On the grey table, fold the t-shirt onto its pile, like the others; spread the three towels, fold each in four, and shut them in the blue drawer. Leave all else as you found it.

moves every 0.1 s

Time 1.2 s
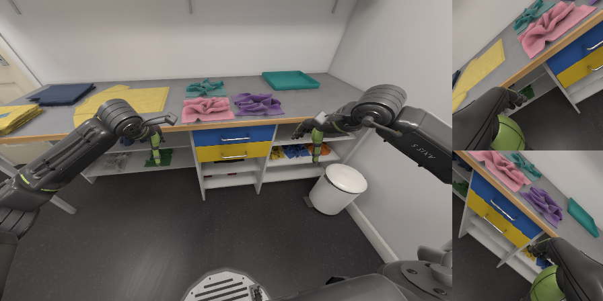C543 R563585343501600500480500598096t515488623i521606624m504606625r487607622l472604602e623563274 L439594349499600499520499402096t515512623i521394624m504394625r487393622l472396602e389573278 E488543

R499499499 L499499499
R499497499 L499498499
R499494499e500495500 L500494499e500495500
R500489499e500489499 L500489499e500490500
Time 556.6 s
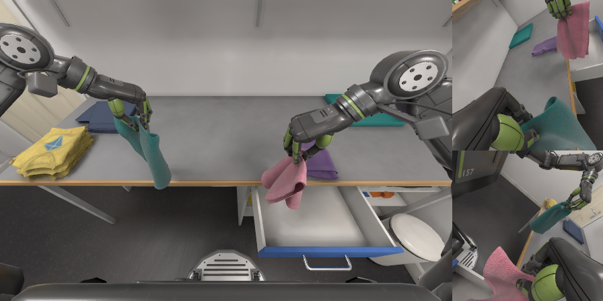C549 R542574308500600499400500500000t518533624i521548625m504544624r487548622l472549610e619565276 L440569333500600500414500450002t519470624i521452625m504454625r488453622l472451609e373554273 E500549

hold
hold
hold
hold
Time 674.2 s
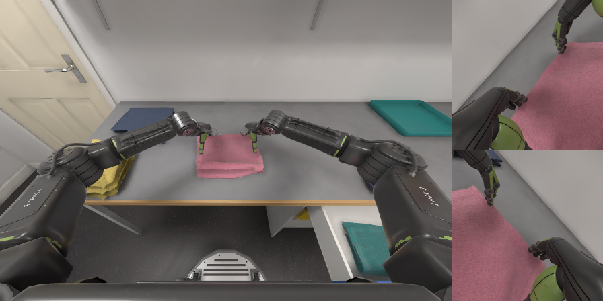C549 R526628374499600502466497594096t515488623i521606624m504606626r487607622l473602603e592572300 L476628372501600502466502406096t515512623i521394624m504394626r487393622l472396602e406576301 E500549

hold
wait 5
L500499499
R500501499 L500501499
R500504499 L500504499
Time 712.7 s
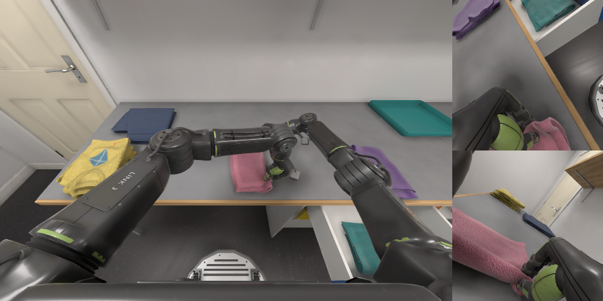C549 R537631372457590500410458514003t517533624i521550626m505551627r487548622l472550609e584585299 L541631326458591500410458486004t516471624i521452625m507453625r487451622l472449610e466568309 E500549

R499499499500500499500t499494500i500518500m499521500r499526502l498524501 Lt500502500i500480502m498474503r499477501l499479501
Rt498484501i500525501m499521500r499525500l500525500 L499498499501500499500t499512501i500476501m498477501r500476500l500478500
R498499499500500499500t498480501i499522499m500517498r501519499 Lt499517501i499478499m498483498r501484499
R498499498t499486501i499515499m500510498l501509499 Lt499513501i499485498m499490498r501491499l501491499
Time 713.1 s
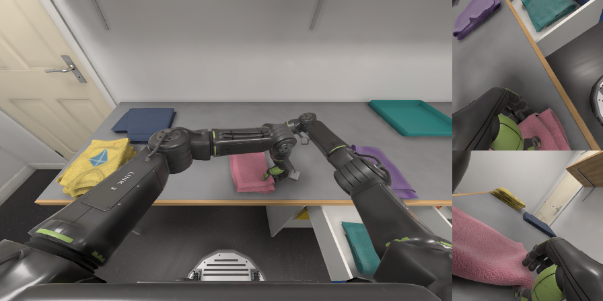C549 R537631372458591500410459514041t515518624i521575626m504573626r487575622l472576610e584585299 L541631326459591500410459486040t515481624i521426626m504428625r487426622l471426610e465568309 E500549

R499498498500500499500t500496500i500504498m500505498l501503499 L499499499500500499500t500504500i500494499l501494499
R501498498i501500500m500502500r500501500 L500499498i500499500m500497501l501496499
R502498499500500498500 L502498498500500498500
R503498499500500497500t500501500 L504498499500500497500t500499500
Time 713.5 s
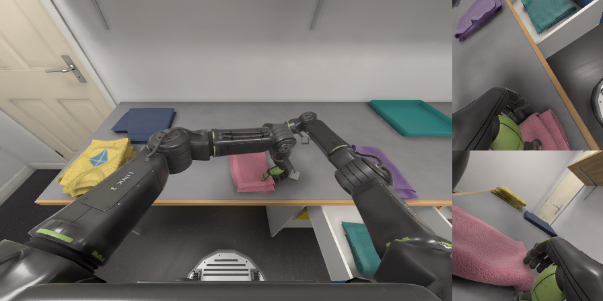C549 R538631372461592500409461514045t515517624i521577625m504577625r488576622l473578609e584584299 L542631325461592500409461486045t515483624i521423625m504423626r488423622l472422609e464569309 E500549

R505497498500500497500i500499500 L505498500500500497500
R507496498500500497500 L507497499500500497500
R509496498500500497500 L508496499500500497500
R508496499500500497500 L508496499500500497500
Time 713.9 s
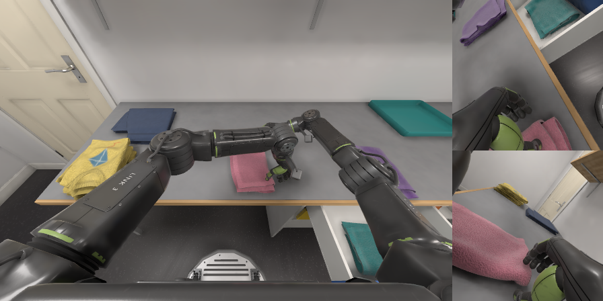C549 R542630372465594500407465514044t515517624i521576625m504577625r488576622l473578609e586583299 L545630326465594500407465486045t515483624i521423625m504423626r488423622l472422609e466569309 E500549

R506493499500500496500 L507494499500500496500
R505490499500500495500 L505490499500500494500
R504486498501500494500e510488500 L503486499501500493500
R503482498500500493500e509486501 L503482499501500493500
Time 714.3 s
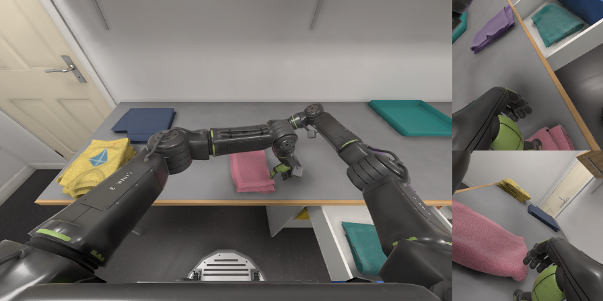C549 R545626372472596500405473514044t515517624i521576625m504577625r488576622l473578609e589580299 L548626325473596500405473486045t515483624i521423625m504423626r488423622l472422609e464569309 E500549

R503478499500500493500 L503479499500500494500
R503478499500500494500 L502478499500500495500
R502479498500500495500 L502479499500500495500
R501481498500500496500 L502482499500500495500
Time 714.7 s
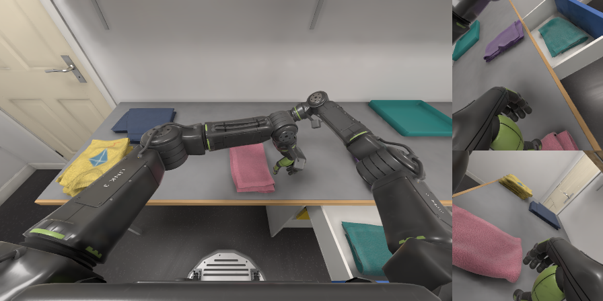C549 R546617372481598500403481514044t515517624i521576625m504577625r488576622l473578609e592574299 L550617326481598500403481486045t515483624i521423625m504423626r488423622l472422609e461567310 E500549

R501488498500500497500 L500488499
R500495499
L499499499
hold
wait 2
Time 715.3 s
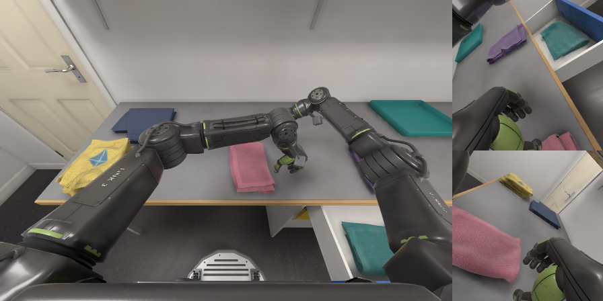C549 R547615372483598500403483514044t515517624i521576625m504577625r488576622l473578609e593573299 L550615326482598500403483486045t515483624i521423625m504423626r488423622l472422609e460566311 E500549

R497499498
hold
R498499499
hold
hold
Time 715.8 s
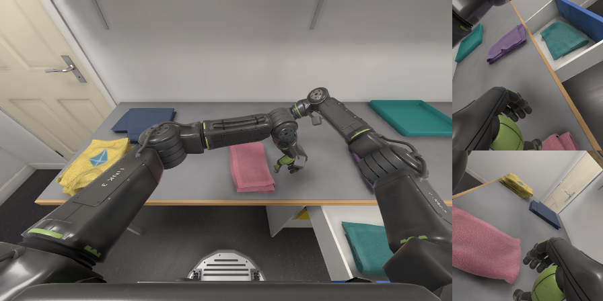C549 R546615372483598500403483514044t515517624i521576625m504577625r488576622l473578609e593573299 L550615325482598500403483486045t515483624i521423625m504423626r488423622l472422609e460566311 E500549

hold
R508495496500504499500t500493500i500507500m500506500r500507500l501504500 L496497502500496499500t500507500i500494500m500494500r500493500l501495500e495491502
R518492493499508497500 L492495506500492499500e492485504
R524491491499510496500l500504500 L490493509500490499500l500495500e492487504
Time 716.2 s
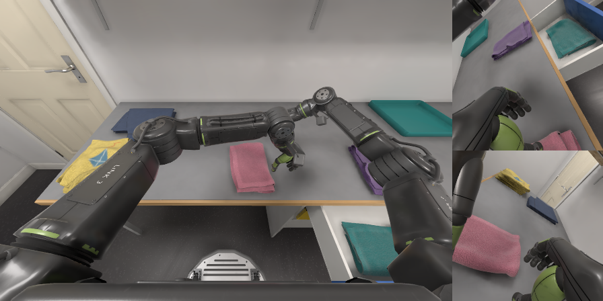C549 R552614370485599500403486522055t515512624i521582625m504582625r488582622l474582609e597572296 L549614327483599499404483478055t515488624i521418625m504418626r488417622l473417609e458563312 E500549

R525490491499511496500t500498500m500502500l499504500 L490494509500489498500t500502500l500497500
R526489491499512496500 L488494511500488498500
R526489491499512496500 L488495512500488498500l500499500
R527490490499513495500 L487495513500487498500
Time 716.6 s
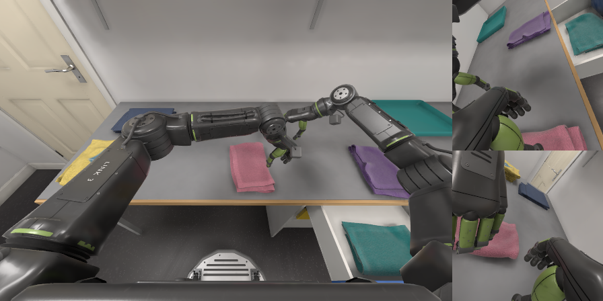C549 R564609367492600501408492539057t515511624i521583625m504583625r488583622l473585609e607570289 L544612333487599496409486461057t515489624i521418625m504418626r488416622l473415609e453560313 E500549

R527490489499514495500e521488480 L487495514500486498500
R525491488499515495500 L487496515500485499500
R523491489499515495500 L487498515500484499500
R522492489499514497500 L487500516500483499500e495504500
